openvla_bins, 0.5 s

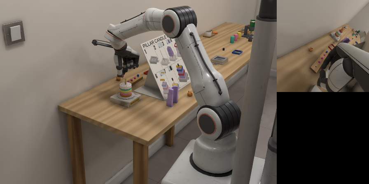R -78 -83 1700, -1 90 43, 34 -41 85, 0, tips 24 53 155, 26 79 157, 9 62 98, -14 58 87, -30 57 78. Base. Camera 744, 0 -90 -43

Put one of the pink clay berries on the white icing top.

137 132 72 128 184 154 0 128 128 128 128 128 128 128 128 128 128 128 128 128 128 128 128 128 128
